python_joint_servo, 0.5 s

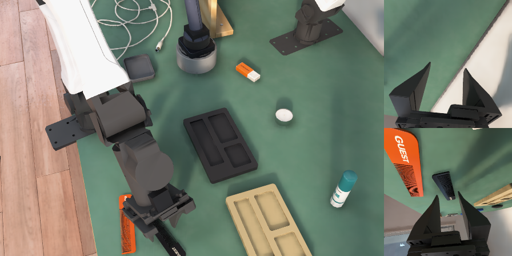R joints 3 -5 138 13 88 -3, 376 -282 818, 56 6 -83, -11 99 -1, 44. L joints 0 24 74 82 90 2, 397 299 927, 1 1 -100, -4 100 1, 75. Camera 705 -390 1537, -55 29 -78, 48 88 -1
right.servo_j([0.047, -0.090, 2.412, 0.225, 1.539, -0.058])
right.gripper.move(0.044)
left.servo_j([0.001, 0.423, 1.284, 1.429, 1.576, 0.043])
left.gripper.move(0.075)

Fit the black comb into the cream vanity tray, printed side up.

right.servo_j([0.043, -0.071, 2.413, 0.206, 1.528, -0.066])
right.gripper.move(0.036)
